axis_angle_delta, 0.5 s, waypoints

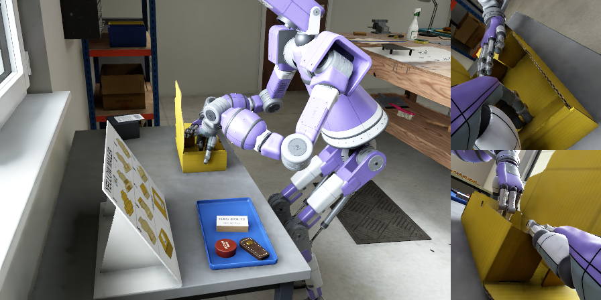R 454 -138 2, 15 51 -85, 54 68 50, 28, tips 51 105 74, 27 144 97, 4 154 102, -18 143 99. L 476 79 47, 21 8 -97, 0 100 8, 44, tips 15 -18 124, 24 -76 125, 6 -77 125, -10 -41 63. Base. Camera 703 1444 655, -20 -90 -39, -98 21 2

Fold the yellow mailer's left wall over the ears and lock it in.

right position: -0.1 0.0 -0.9; rotation: -0.55 0.83 0.09 1.1; gripper: 3.0; thumb: 0.0 -0.1 0.2; index: 0.0 0.0 0.0; middle: 0.0 0.0 0.0; ring: -0.1 -0.2 0.3
left position: 0.0 0.3 -0.4; rotation: 0.42 -0.89 -0.18 5.0; gripper: 2.0; thumb: 0.1 -1.6 -0.2; index: -0.1 0.9 -0.1; middle: 0.0 0.8 -0.2; ring: 0.0 0.0 -0.2
base: 0.0 0.0 0.0
